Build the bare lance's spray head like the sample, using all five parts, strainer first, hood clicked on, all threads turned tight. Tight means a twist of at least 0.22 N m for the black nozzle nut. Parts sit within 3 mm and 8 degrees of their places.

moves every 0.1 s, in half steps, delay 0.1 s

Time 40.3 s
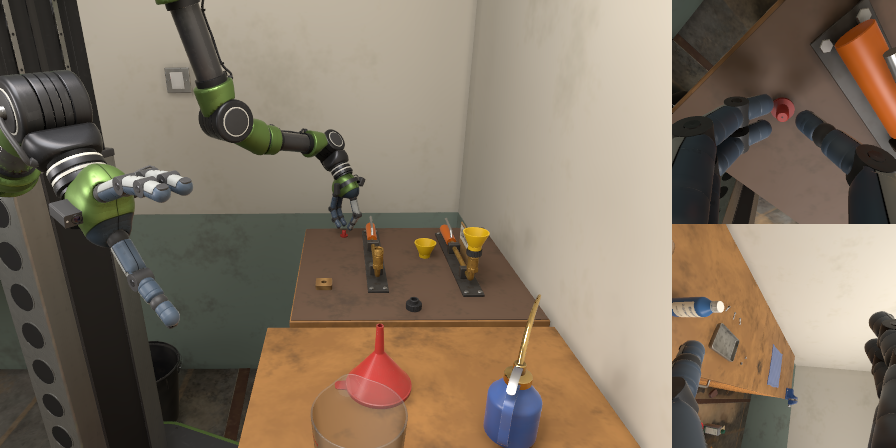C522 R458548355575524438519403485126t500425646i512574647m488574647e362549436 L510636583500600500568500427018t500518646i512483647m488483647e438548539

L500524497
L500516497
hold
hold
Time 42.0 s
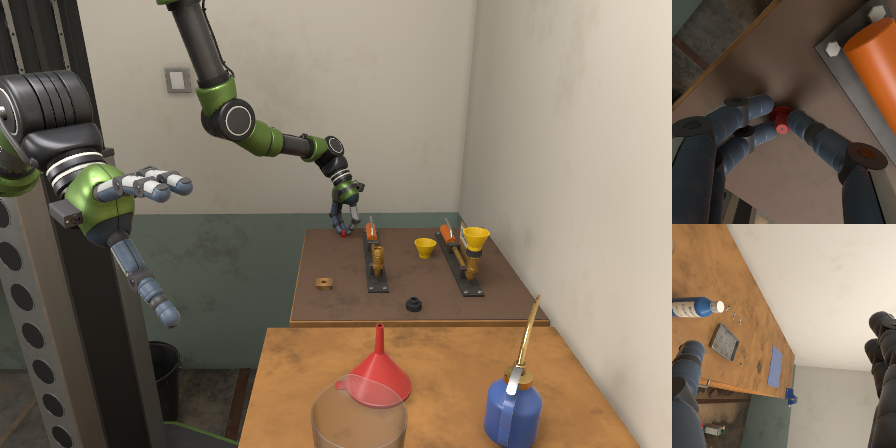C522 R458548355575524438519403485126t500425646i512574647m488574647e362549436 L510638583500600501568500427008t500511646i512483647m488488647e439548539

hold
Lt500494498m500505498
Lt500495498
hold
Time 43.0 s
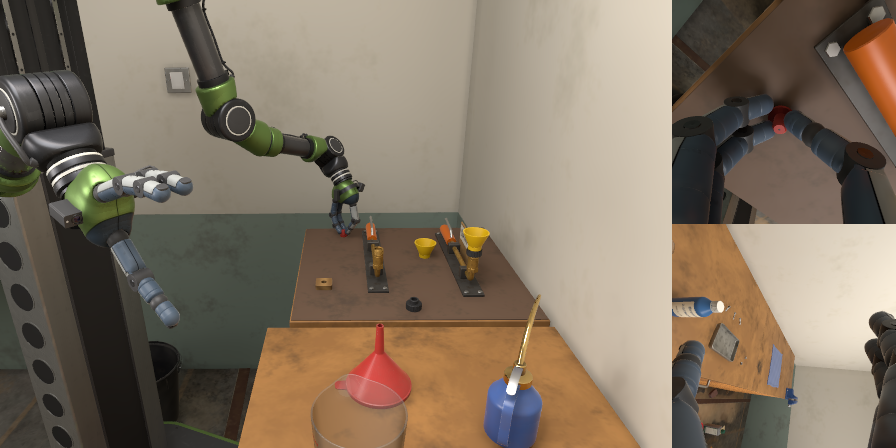C522 R458548355575524438519403485126t500425646i512574647m488574647e362549436 L510638583500600501568500427007t500509645i512483647m488487647e439548540

L501480493
L505464480
L511452460
L520446428
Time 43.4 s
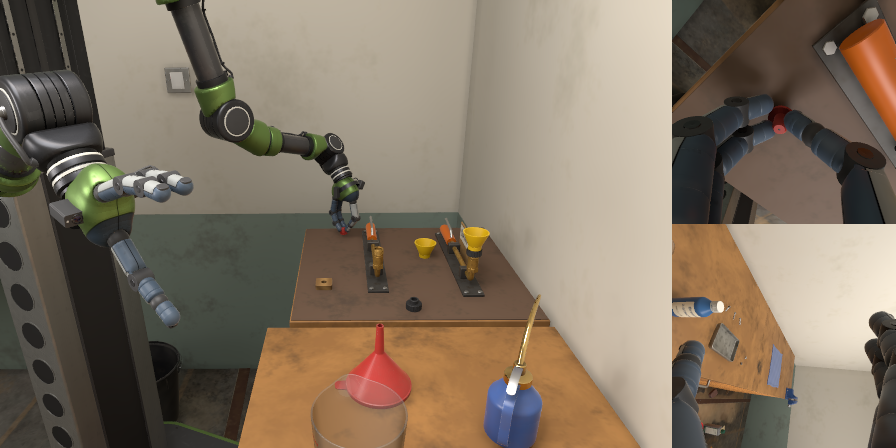C522 R458548355575524438519403485126t500425646i512574647m488574647e362549436 L511633581500600501568500427007t500509645i512483647m488487647e437549537

L527448398
L534452379499500501500
L535456372
L537458371
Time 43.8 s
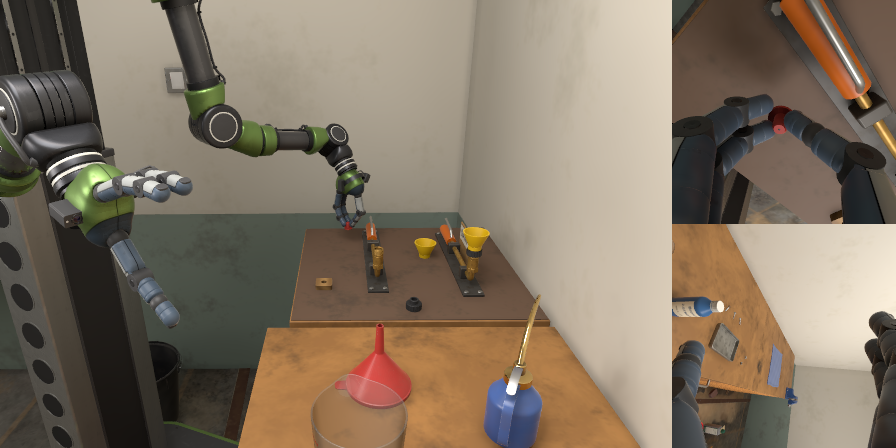C522 R458548354575524438519403485126t500425646i512574647m488574647e362549436 L515624563500600501569501427007t500509645i512483647m488487647e431550529

L535460369
L536460368
L536462368
L536462368
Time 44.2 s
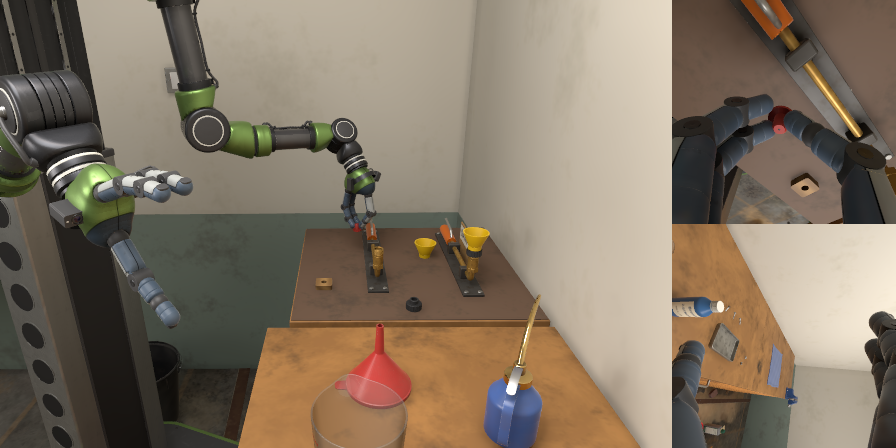C522 R458548355575524438519403485126t500425646i512574647m488574647e362549436 L519618544500600501568501427007t500509645i512483647m488487647e427551525

L535464367
L535464369
L534466374
L531470391
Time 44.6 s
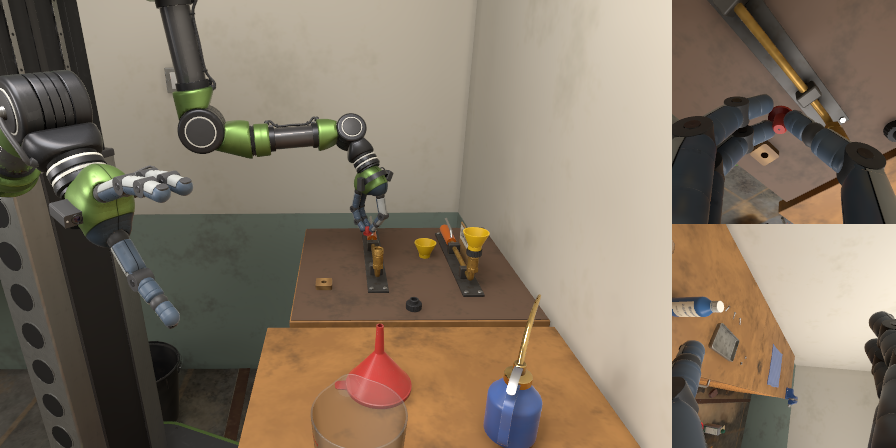C522 R458548355575524438519403485126t500425646i512574647m488574647e362549436 L525611520500600501569501427007t500509644i512483647m488487647e428551524

L526476411
L516486443
hold
L503500489
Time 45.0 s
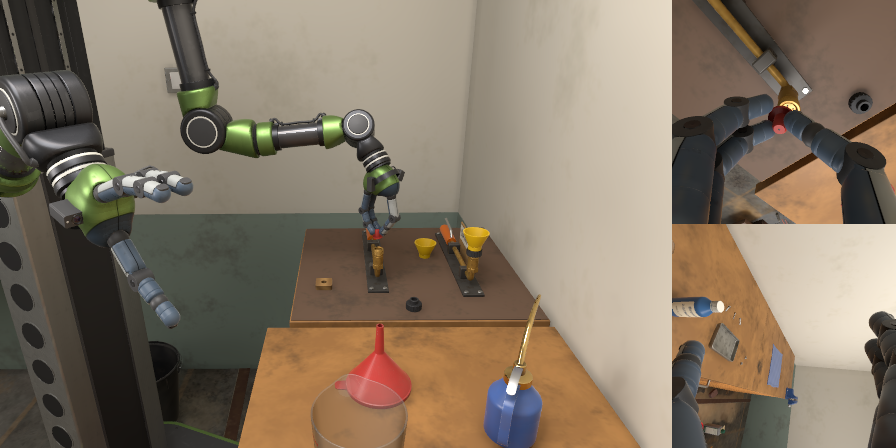C522 R458548354575524438519403485126t500425646i512574647m488574647e362549436 L528607508500600501568501427007t500509644i512483647m488487647e431551523

L501502496
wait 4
L501504499
hold
hold
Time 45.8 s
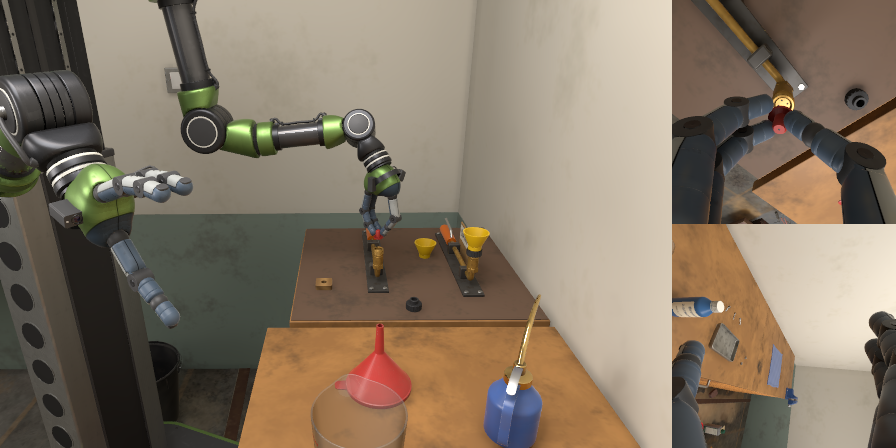C522 R458548355575524438519403485126t500425646i512574647m488574647e362549436 L528607508500600500568500427007t500509644i512483647m488487647e431551523

L501504496
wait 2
L504516493503500511500
L507528490506500520500
L508534491506500520500
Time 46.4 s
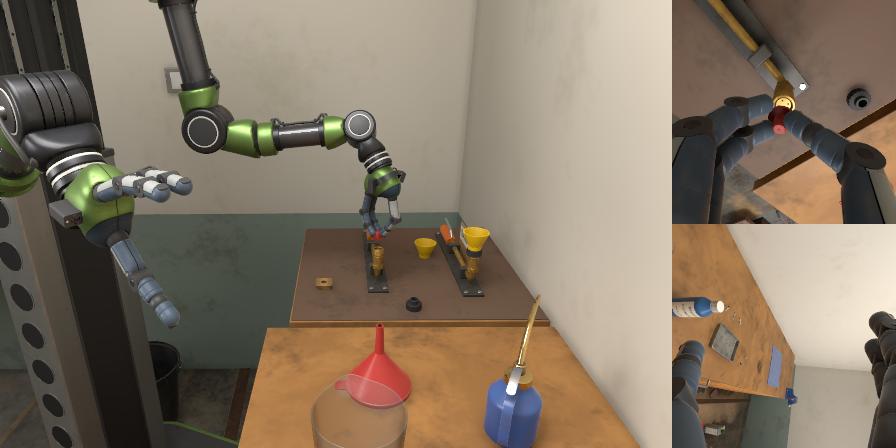C522 R458548355575524438518403485126t500425646i512574647m488574647e362549436 L528609507495600501568504427007t500509644i512483647m488487647e434550522

L507534493504500513500
L504530496
L501524496
L500516497
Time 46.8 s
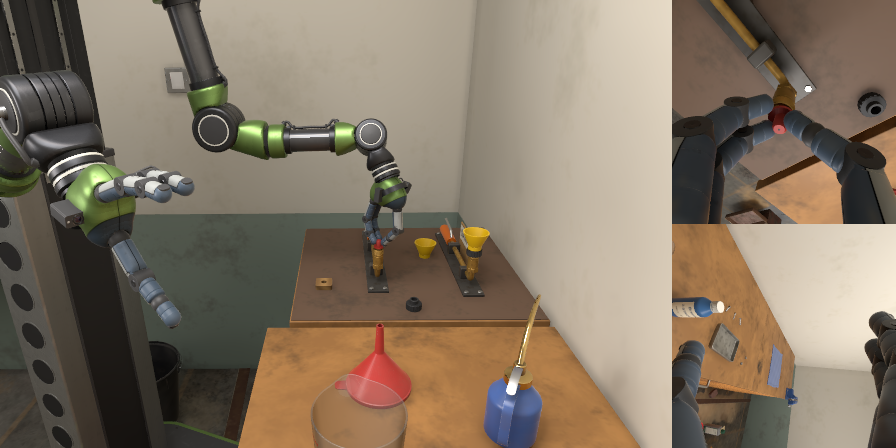C522 R458548355575524438519403485126t500425646i512574647m488574647e362549436 L528614507490599503568509427007t500508644i512483647m488486647e438550522

hold
hold
hold
Lt500497499m500505499
Lt500499500m500502500
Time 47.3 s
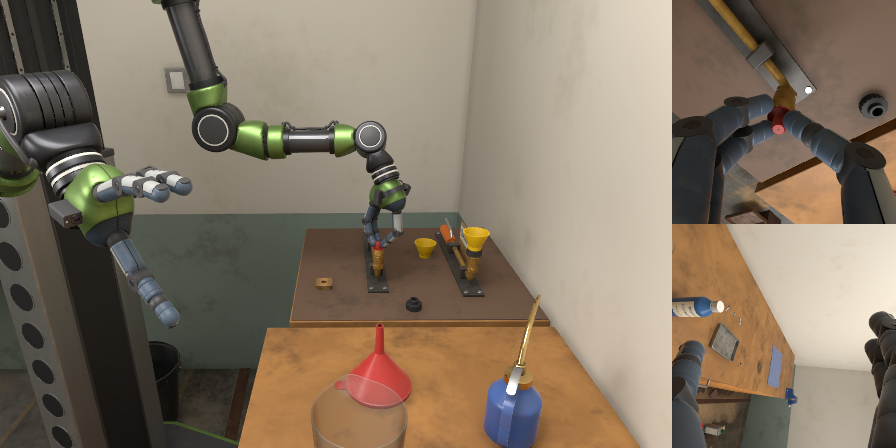C522 R458548355575524438519403485126t500425646i512574647m488574647e362549436 L528614507490599503568509427006t500508644i512483647m488486647e438550522

Lt500501500i500499500m500499500
Lt500503500i500497500m500498500
Lt500504500i500496500m500497499
Lt500505501i500495500m500496500
Lt500508501i500498500m500497500
